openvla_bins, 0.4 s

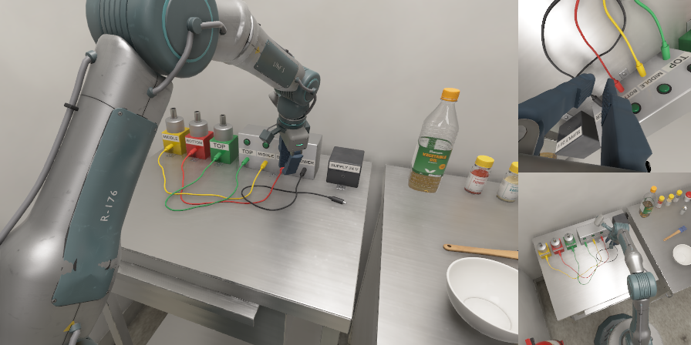R 71 -23 845, -3 67 74, -28 -72 64, 17. Base. Camera 481, 0 -86 -50

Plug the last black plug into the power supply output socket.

172 141 105 139 202 175 49 128 128 128
